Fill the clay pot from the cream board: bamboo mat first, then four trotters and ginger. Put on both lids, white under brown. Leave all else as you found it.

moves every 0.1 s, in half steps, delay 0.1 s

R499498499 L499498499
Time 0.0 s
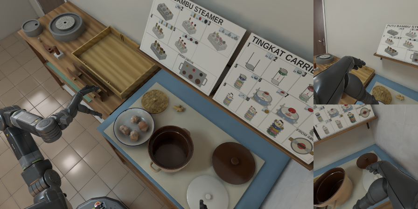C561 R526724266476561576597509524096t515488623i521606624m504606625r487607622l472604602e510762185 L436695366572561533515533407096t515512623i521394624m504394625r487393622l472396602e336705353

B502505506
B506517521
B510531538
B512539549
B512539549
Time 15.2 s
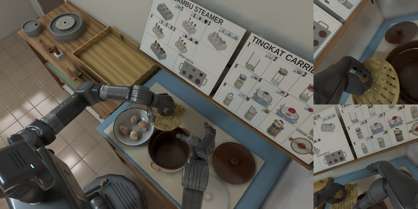C561 R533689329463561570591509540096t515488623i521606624m504606625r487607622l472604602e520723241 L509728365500600501405500470007t515465624i524444625m506442626r490457556l478459551e417712386

L515500382500504500500
L513512389
L511522401
L508524425
L504520451499502499500
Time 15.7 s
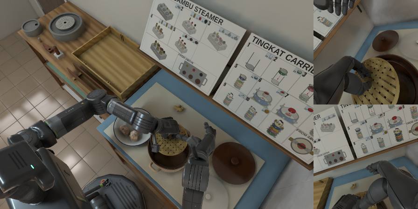C561 R533689329463561570591509540096t515488623i521606624m504606625r487607622l472604602e520723241 L513731337500600501404500472007t515465624i524444625m506442626r490457556l478459551e430713376

L500514476e506504492
hold
hold
hold
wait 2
L497498500
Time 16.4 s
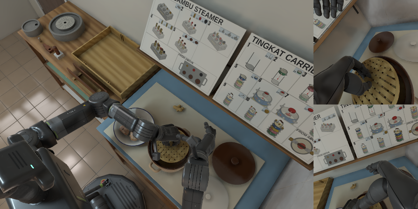C561 R533689329463561570591509540096t515488623i521606624m504606625r487607622l472604602e520723241 L513734332500600500404500473007t515465624i524444625m506442626r490457556l478459551e432714373

L496498501
hold
hold
Lt500487496i499505498
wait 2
L497510500
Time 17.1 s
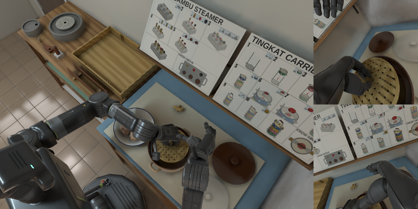C561 R533689329463561570591509540096t515488623i521606624m504606625r487607622l472604602e520723241 L513734333500600500404500473007t515465624i524444625m506442626r490457556l478459551e432714373

L496526498
L494550500
L496566501
L496578501
L497578500
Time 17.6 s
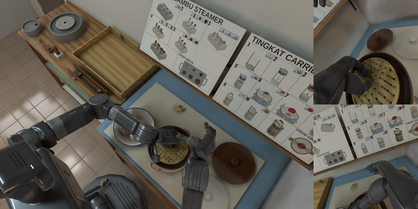C561 R533689329463561570591509540096t515488623i521606624m504606625r487607622l472604602e520723241 L513744332500600500404500473007t515465624i524444625m506442626r490457556l478459551e430720373

L497578500
L499578501e483534496
L499574501
L497566500
L496550498
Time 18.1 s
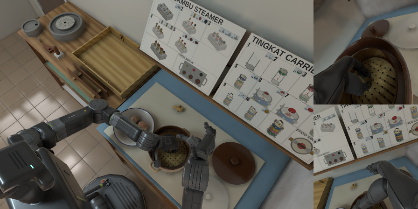C561 R533689329463561570591509540096t515488623i521606624m504606625r487607622l472604602e520723241 L513764333500600501404500473007t515465624i524444625m506442626r490457556l478459551e426730372

L496534501
L499518501
L499510501
L497506500
L497504500t500491497i499504499m500506497
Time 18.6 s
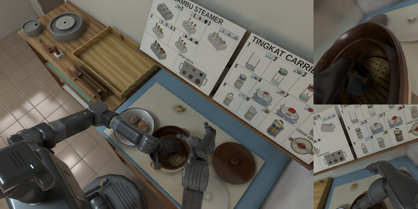C561 R533689329463561570591509540096t515488623i521606624m504606625r487607622l472604602e520723241 L513773333500600500404500473007t515465624i524444625m506442626r490457556l478459551e424734370

L497502500t500497499i500501500m500502499
Lt500501500i500499500m500499500
Lt500501500i500498500m500499500
Lt500502500i500498500m500498500
Lt500502500i500498500m500498500
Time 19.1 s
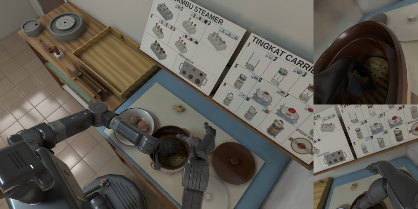C561 R533689329463561570591509540096t515488623i521606624m504606625r487607622l472604602e520723241 L513774333500600500404500473011t515468625i524442625m507440626r490457556l478459551e424735370

Lt500505500i500494500m500494500r500501501l500501501
Lt500508500i500489500m500491500r500501502l501502503
Lt500506500r500502506l501502505
Lr500501504
hold
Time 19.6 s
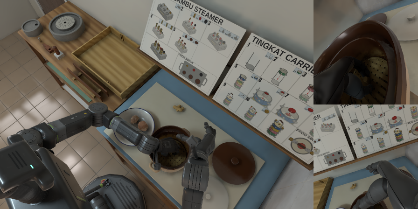C561 R533689329463561570591509540096t515488623i521606624m504606625r487607622l472604602e520723241 L513774332500600500404500473029t515475625i524432625m507431626r490459560l479461555e424735370

Lr500502503l500500502
Lr500502503
Lr500501503l500500502
hold
Lr500499501l500500502
Lr500499501
hold
L497492500r500500501
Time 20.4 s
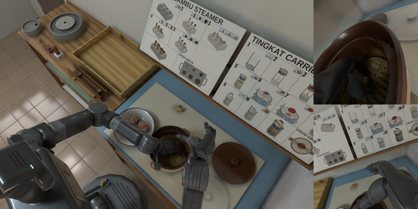C561 R533689329463561570591509540096t515488623i521606624m504606625r487607622l472604602e520723241 L513774333500600500404500473030t515476625i524431625m507430626r490460565l478461559e424735370

L497480500
L494458503500498500500
L491434508497492497500
L485420516496486496500e502468520
L479414524492482494500
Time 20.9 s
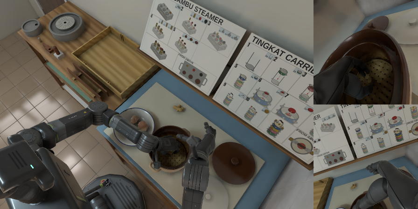C561 R533689329463561570591509540096t515488623i521606624m504606625r487607622l472604602e520723241 L512767333501600500404501471030t515476625i524431625m507430626r490460566l478461560e424732372

L473414530490476492500t500505500i500495500m500495500
L469418534489472491500t500511500i500489500m500490500
L464422538491470490500t500515500i500485500m500485500
L460426542488468489500t500515500i500486500m500485500
L452438546488466489500i500491500
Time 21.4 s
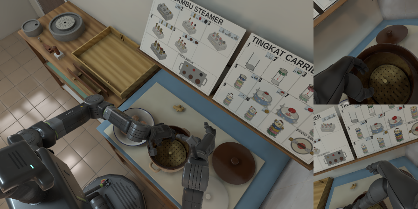C561 R533689329463561570591509540096t515488623i521606624m504606625r487607622l472604602e520723241 L506746341509599493413505450050t515486625i524420626m507420626r490460566l478461560e421726378

L445454550486464488500e459496529
L441478551486464488500
L438500553488464487500
L436522555489464488500
L436536555489464488500
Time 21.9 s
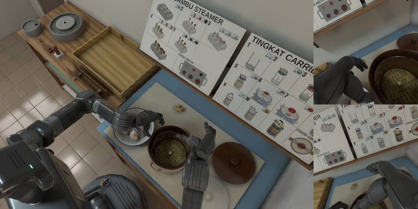C561 R533689329463561570591509540096t515488623i521606624m504606625r487607622l472604602e520723241 L493737353524596486434506425069t515495625i524411626m507411626r490460566l478461560e409728385

L439550552486464488500
L438560551488464487500e408540508
L441564548489466488500e409534504
L448560544489470488500e415528498
L459548535492476491500
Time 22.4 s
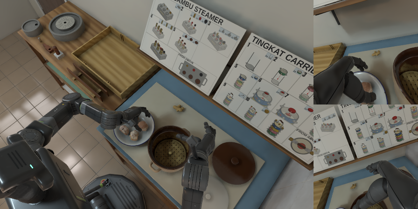C561 R533689329463561570591509540096t515488623i521606624m504606625r487607622l472604602e520723241 L478750367539591487461503408070t515495625i524411626m507411626r490460566l478461560e387738387

L470534524495482494500
L484518512497490497500
hold
hold
L499498499
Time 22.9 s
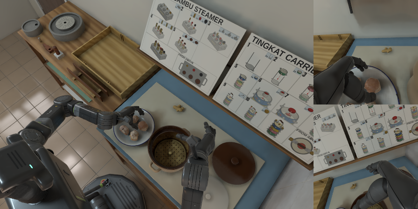C561 R533689329463561570591509540096t515488623i521606624m504606625r487607622l472604602e520723241 L472758373546588488474500403070t515495625i524411626m507411626r490460566l478461560e376742386

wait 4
L500498497
hold
hold
hold
L500506500
L501518499
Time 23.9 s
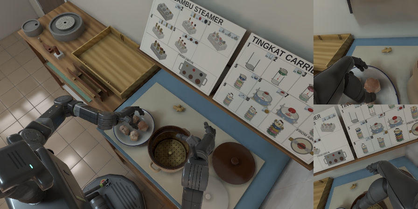C561 R533689329463561570591509540096t515488623i521606624m504606625r487607622l472604602e520723241 L472758372545588488474500403070t515495625i524411626m507411626r490460566l478461560e376742386

L506538497
L509552498t500498500i500502500m500503500
L509552498t500492500i500507500m500508500
L507544496t500498500i499500500m500501500
L506530497t501491500i499504500m500504499r500499499l501500499e497508494
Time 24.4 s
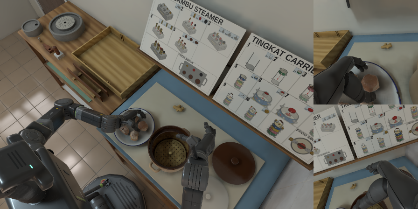C561 R533689329463561570591509540096t515488623i521606624m504606625r487607622l472604602e520723241 L474768372545588488474500403064t515493625i524414626m507414626r490460566l478461560e375745383

L503518497t500498500i500504500m500505500r499500500l501500500e499502499
L500506500t500497500i500504500m500505500
Lt500498500i500504500m500504500r500500501
Lt500492499i500503499m500503499r500500499l500500499
L499498499t501485498i500507499m500507498r500500497l500500497
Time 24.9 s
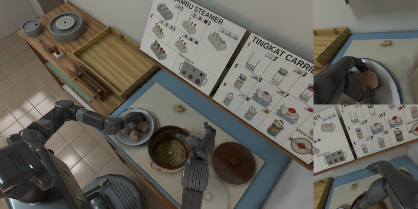C561 R533689329463561570591509540096t515488623i521606624m504606625r487607622l472604602e520723241 L475773372545588488474500403053t515487625i523419626m507420626r490460566l479461560e375747383

Lt501480496i500509499m499510498l501500497
Lt501481496i499509499m499511498r500500497
Lt501480495i499512498m500513497r500500497l501499498
Lt501480495m500513497l500500498
L499498499499500499500t502479495r500500497l500500498
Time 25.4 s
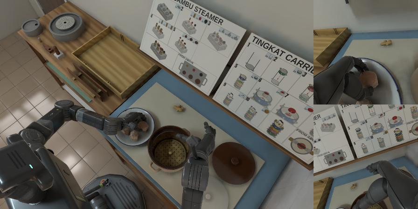C561 R533689329463561570591509540096t515488623i521606624m504606625r487607622l472604602e520723241 L475773372545588488474500403041t515480624i523424625m506423625r490460562l479461556e375747383

Lr500499497l500500498
hold
L497492500r500499498l500499498
L494482500
L496460498
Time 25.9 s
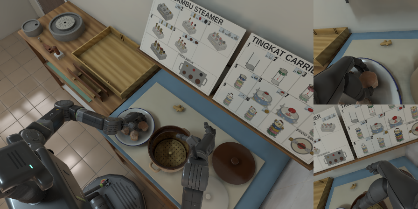C561 R533689329463561570591509540096t515488623i521606624m504606625r487607622l472604602e520723241 L475773372546588488474500403041t515480624i524425625m506424625r490459558l479460553e374747383

L500438494r500499499l500499499
L511418485499502501500
L523406474e566474513
L531400466496504501500r499499499
L537402461496506501500
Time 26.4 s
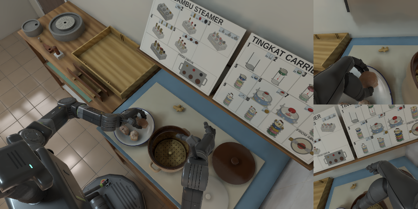C561 R533689329463561570591509540096t515488623i521606624m504606625r487607622l472604602e520723241 L477757369545588487474499404041t515480624i524425625m506424625r490458557l478459551e383743385

L544408453496506501500
L549416447496506501500
L556434439494506500500e599466475
L562456431494508500500e592472468
L562482428494508500500e578484462
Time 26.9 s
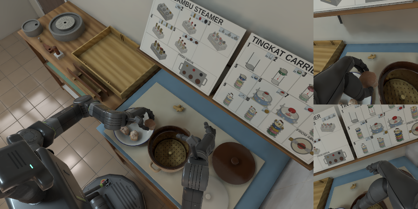C561 R533689329463561570591509540096t515488623i521606624m504606625r487607622l472604602e520723241 L489735357544588481469494405041t515480624i524425625m506424625r490458556l478459551e408735382

L556504433494508500500e559494463
L541516450496506498500e534492478
L526516469497504500500e517490492
L511510485e507490499
L503502494499502499500
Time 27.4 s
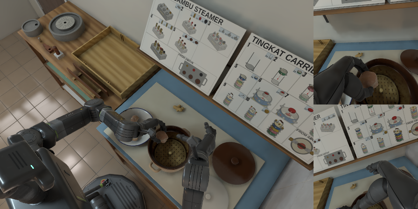C561 R533689329463561570591509540096t515488623i521606624m504606625r487607622l472604602e520723241 L502736342542587475463491407041t515480624i524425625m506424625r490458556l478459551e421731375

L499498499
hold
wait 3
L496496501
hold
hold
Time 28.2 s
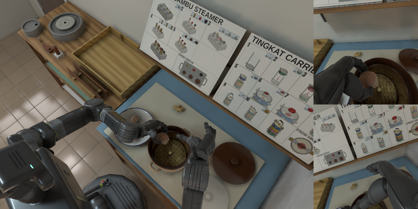C561 R533689329463561570591509540096t515488623i521606624m504606625r487607622l472604602e520723241 L503736341542587474463490408041t515480624i524425625m506424625r490458556l478459551e421731375

hold
L503506497499500501500e501496501
L513516491497502500500e503492503
L528532480494504500500e507494499
L540548472491506502500e512506486
L548556467490508504500
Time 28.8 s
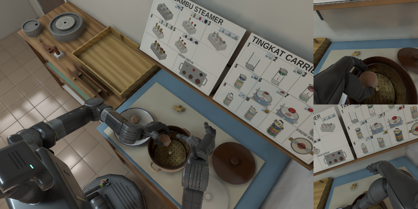C561 R533689329463561570591509540096t515488623i521606624m504606625r487607622l472604602e520723241 L506740339541586472461488408041t515480624i524425625m506424625r490458556l478459551e422730375

L550558469490510501500
L548562467490508501500
L543564470490508501500
L531566478493506501500
L521568487e497524481
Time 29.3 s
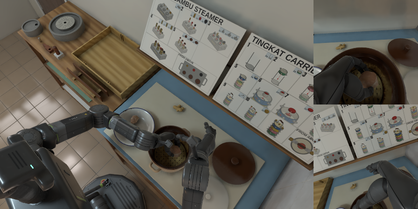C561 R533689329463561570591509540096t515488623i521606624m504606625r487607622l472604602e520723241 L519756330536585461455479413041t515480624i524425625m506424625r490458556l478459551e426735367

L507556493499502499500e493520490
L500540497499500499500e492516494
L497524500
L499514501t502484497i499508499m500509498r500499500
L497508500t501495500i500503500m500503500r500499500
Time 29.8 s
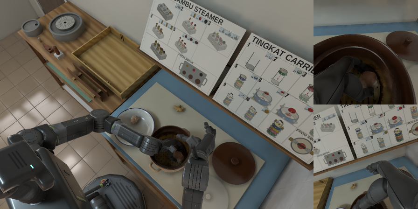C561 R533689329463561570591509540096t515488623i521606624m504606625r487607622l472604602e520723241 L522769328536584459454478414041t515480624i524425625m506424625r490458556l478459551e425740364

L497502500t500501500i500499500m500499500r500501500
Lm500498500r500501500
Lt500501500i500498500m500498500
Lt500501500i500497500m500497500
Lt500506500i500494500m500495500r500500501l500501501
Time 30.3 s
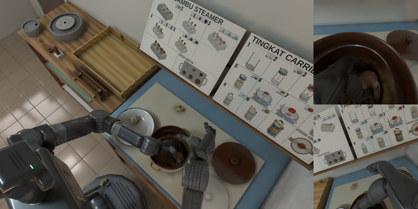C561 R533689329463561570591509540096t515488623i521606624m504606625r487607622l472604602e520723241 L522771328536584459454478414045t515483624i524423625m506422625r490458556l478459551e424741364

Lt500510500i500492500m500493500r500502503l500501504
Lt500508500i500495500r500501506l500501503
Lt500504500i500497500r500501504l501501506
Lr500500503l501501504
L497492500r500500502l501501504
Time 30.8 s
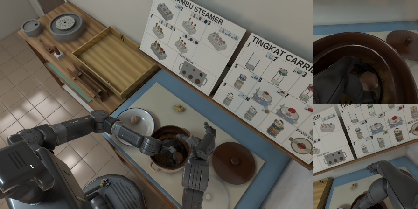C561 R533689329463561570591509540096t515488623i521606624m504606625r487607622l472604602e520723241 L522771328536584459454478414062t515492624i524415625m506415625r490460561l478460556e424741364

L497480500r500500502
L494462500r500500502
L489440499500502500500r500500502
L476426503501504499500r500500502
L462424505502508496500e490474533
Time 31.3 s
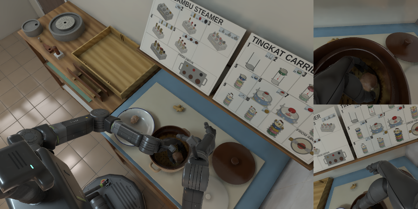C561 R533689329463561570591509540096t515488623i521606624m504606625r487607622l472604602e520723241 L521764328536584459454478414063t515492624i524414625m506415625r490460565l479461560e425739365

L449430509503510494500t500501500i500498500m500498500
L444430516503512494500
L439432525503514494500
L433432536505516493500t500501500
L424436547505518493500
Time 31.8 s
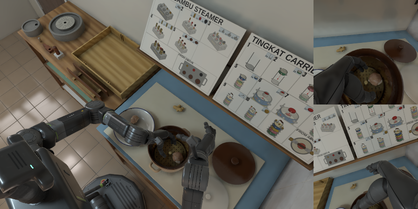C561 R533689329463561570591509540096t515488623i521606624m504606625r487607622l472604602e520723241 L509746331536583458445482418065t515493624i524413625m506413625r490460566l479461560e420733375

L416448557505518490500e416482562
L410468562505520490500e391488561
L406494563505522490500e370498553
L409520560503522492500e354508538
L415546555502520490500e347510522
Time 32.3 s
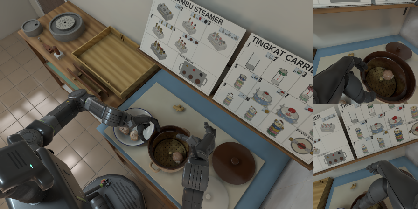C561 R533689329463561570591509540096t515488623i521606624m504606625r487607622l472604602e520723241 L488735345536582456431491428066t515494624i524413625m506413625r490460566l479461560e396730389

L424562550500518492500
L427574544502518493500
L436574539502516493500
L443570532503512494500
L458554525502510496500
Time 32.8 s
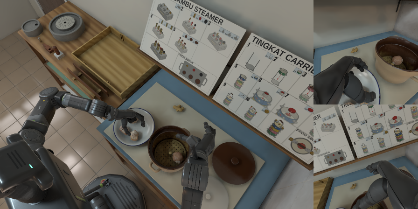C561 R533689329463561570591509540096t515488623i521606624m504606625r487607622l472604602e520723241 L468751358534581452420497440066t515494624i524413625m506413625r490460566l479461560e359730391

L469538517
L484520509500504497500
L493506501
L499500499
hold
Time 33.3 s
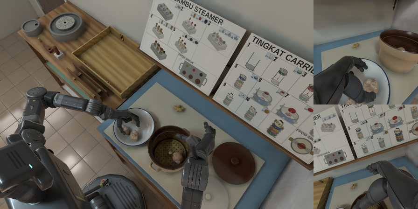C561 R533689329463561570591509540096t515488623i521606624m504606625r487607622l472604602e520723241 L462760362533580450417500444066t515494624i524413625m506413625r490460566l479461560e348727390

hold
hold
hold
L500498497
L502498496
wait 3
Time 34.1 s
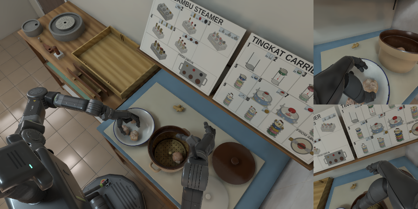C561 R533689329463561570591509540096t515488623i521606624m504606625r487607622l472604602e520723241 L462760361533580450417500444066t515494624i524413625m506413625r490460566l479461560e348728390

L500508497
L502518496
L505536490
L506550489t500497500i500504500m500503500
L506552486t500491500i500510500m500508500
L503544489t500497500i500502500m500501500
